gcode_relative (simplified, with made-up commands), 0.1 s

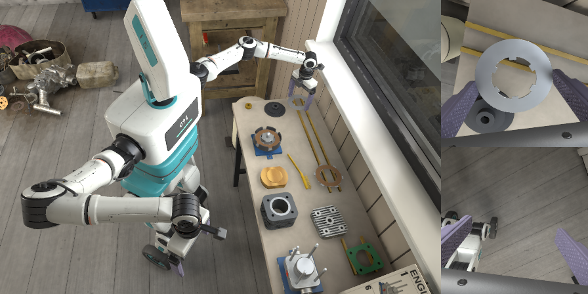R 382 -335 305, 0 0 -100, 0 -100 0, 128. L 402 667 78, 0 1 -100, 88 -48 0, 116. Base. Camera 593 -576 1188, -29 55 -79, 88 47 1

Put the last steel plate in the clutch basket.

T2 G91 G1 X-3.4 Y-22.6 Z4.3 A0.2 B0.5 C1.7 S105.8
